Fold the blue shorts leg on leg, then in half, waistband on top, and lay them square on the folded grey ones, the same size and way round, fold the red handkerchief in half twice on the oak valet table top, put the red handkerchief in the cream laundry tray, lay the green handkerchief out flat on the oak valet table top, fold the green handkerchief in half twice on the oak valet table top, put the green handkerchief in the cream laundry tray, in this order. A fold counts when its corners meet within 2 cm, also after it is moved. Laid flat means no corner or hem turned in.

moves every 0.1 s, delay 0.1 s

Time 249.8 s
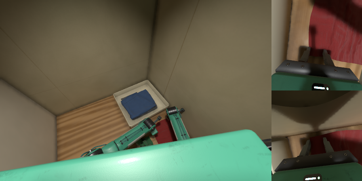C551 R586723343530595513545498411045e576653245 L540723319530595513545498411045e452648258 E491552

R502504494 L501504494
R502504494498500499494 L500504494498500499494
R502504494 L500504495
R502504494 L500504495
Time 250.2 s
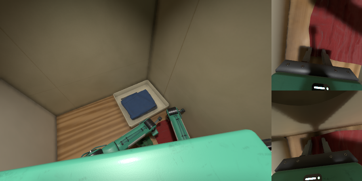C551 R587723342530594513545497411035e576653245 L541723318530595512545497411035e452648258 E491552

hold
hold
hold
R502505495498500500494 L499505496499500500494
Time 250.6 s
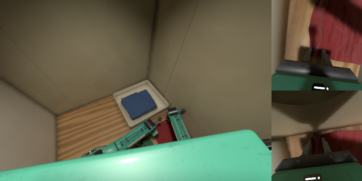C551 R587723341530594513545497411035e577653244 L541723318531594512545497411035e452648257 E491552

R502506494498500500488 L499506495499500501488
R503505493 L500506494
R503505492498500500493 L500506494498500500494
R503505493 L500506494499500500500
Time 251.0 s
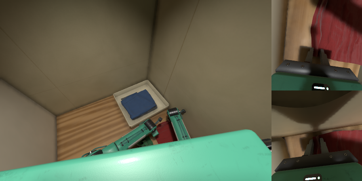C551 R588723340530595512545497411018e577653244 L542723317530595512545497411018e453648257 E491552

R502505493499500500492 L500506494499500501491
R503505493 L501505493499500501491
R503504493500500500494 L501505493499500501495
R503504494500500500494 L501505493500500501500
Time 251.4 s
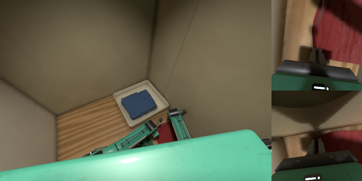C551 R589723339530595512545497411006e577653242 L542723316529595513545498411009e453648256 E491552

R502504495501500501500 L500505494501500501500
L499504496
L499504496
R501504496
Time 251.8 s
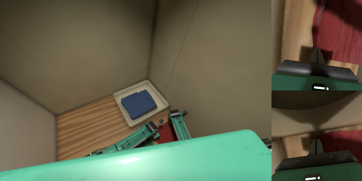C551 R589723338529595514545500411003e578652240 L543723314529595514545500411002e453649255 E491552

hold
hold
hold
hold
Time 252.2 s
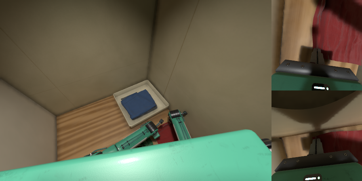C551 R589723338529595514545500411003e578652240 L543723314529595514545499411002e453649255 E491552

R500497497501500500500 L499497498502500501500
R499489497504500501500 L500489498504500502500
R498478500506500503500 L501478501506500503500
R496472501506499503500e506497488 L499472502506500503500
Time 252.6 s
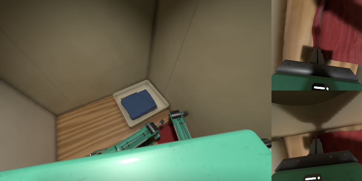C551 R588720337527595517545503411002e578652237 L542720313527595518545504411002e452649253 E491552

R496468502507499503500e506497489 L498468503507500503500
R496467503507500503500e504498490 L497467504507500503500
R496467504506501503500e502499494 L497467504506500503500
R495468505504500502500 L496468505504500502500
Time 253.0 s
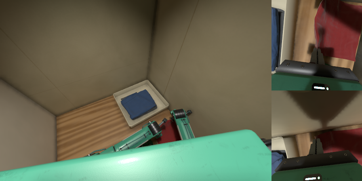C551 R587707338523594527545514412002e580651232 L542707315523594527545514412002e450649253 E491552

R495467506503500502500 L496468506503500502500
R494467507503500502500 L495468508503500502500
R494468508503500502500 L494467508504500502500
R494468508503500501500 L493468508504500502500
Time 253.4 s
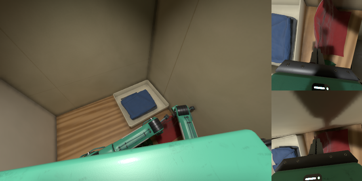C551 R585694341520593531545520413002e580651232 L540694319520593531544520413002e449649255 E491552

R493467509504500501500 L493468509503500502500
R492468510504500502500 L493469510503500501500e497496514
R491469510504500502500 L492469510504500501500
R491469511504500502500e500501514 L490470510504500502500
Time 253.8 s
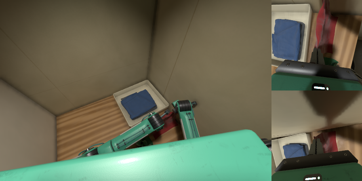C551 R582679346517591536544526414002e578652237 L537679323518591536544526414002e447647261 E491552

R489469512504500502500e499501516 L489469511504500502500
R489470512504500502500e497501517 L489470512504500502500
R488471512504500502500 L489471513504500502500
R488471512504500502500 L488472513504500502500
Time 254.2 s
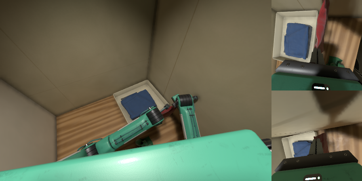C551 R578667351515590542543532416002e577653244 L533667328515590541543532415002e446645266 E491552

R487471513504500501500 L487472514504500502500
R487472514504500501500 L487472513504500502500
R487475513503500502500 L487475512504500502500
R488478511503500502500 L488478511503500502500
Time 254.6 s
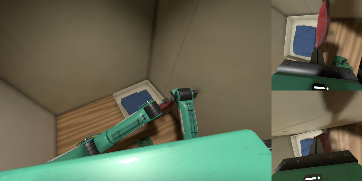C551 R573656357513588546542537417002e574653252 L528655334513588546542538417002e444643271 E491552

R490483508 L491483509502500501500
R493487505502500500500 L493487506502500501500
R496492502
L498497500
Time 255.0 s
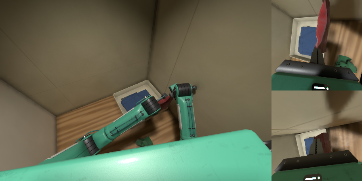C551 R570651360512587548542540418002e572653256 L525650337511587548541540418002e443642274 E491552

hold
hold
hold
hold
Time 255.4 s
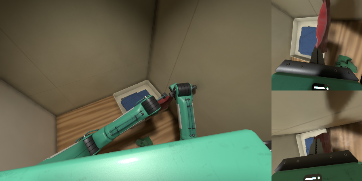C551 R570650360512587548542540418002e572653257 L525650338511587548541540418002e443641274 E491552

hold
L498500499
hold
hold
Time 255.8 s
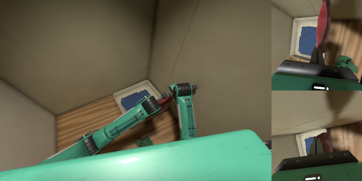C551 R570650360512587548542540418002e572653256 L525651338511587548541540418002e443641274 E491552

hold
hold
hold
hold
